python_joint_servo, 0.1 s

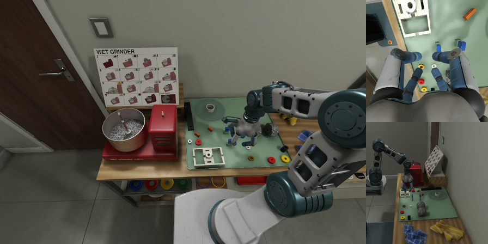R joints 67 -76 4 131 0 45 60, 403 -109 142, 0 0 -100, 63 -77 0, 42, tips 0 -30 158, 30 0 158, 0 30 158, -30 0 158. Torso joints 588. Base. Camera 15 163 773, 62 0 -79, -1 -100 0
arm.servo_j([1.167, -1.323, 0.065, 2.286, 0.000, 0.791, 1.040])
arm.gripper.move(0.042)
arm.move_thumb(0.000, -0.030, 0.158)
arm.move_index(0.030, 0.000, 0.158)
arm.move_middle(0.000, 0.030, 0.158)
arm.move_ring(-0.030, 0.000, 0.158)
torso.move(0.588)
base.move(0.000, 0.000, 0.000)

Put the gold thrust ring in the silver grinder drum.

arm.servo_j([1.352, -1.363, 0.173, 2.300, 0.005, 0.667, 0.893])
arm.move_thumb(0.000, -0.031, 0.158)
arm.move_index(0.031, 0.000, 0.158)
arm.move_middle(0.000, 0.031, 0.158)
torso.move(0.589)
